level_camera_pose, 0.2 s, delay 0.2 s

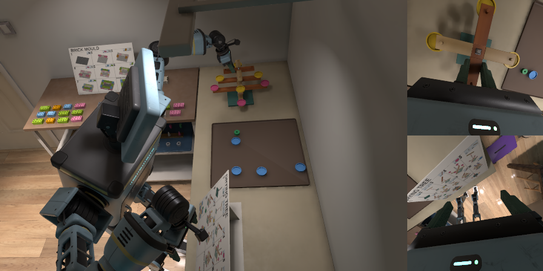R -164 871 367, 0 100 0, -40 0 -92, 110. L 29 1056 1391, 34 94 1, 1 1 -100, 25. Base. Camera 1274, -9 75 66, 99 12 0
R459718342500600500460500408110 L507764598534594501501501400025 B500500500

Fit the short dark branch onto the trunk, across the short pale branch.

L507764598533594501501501400040
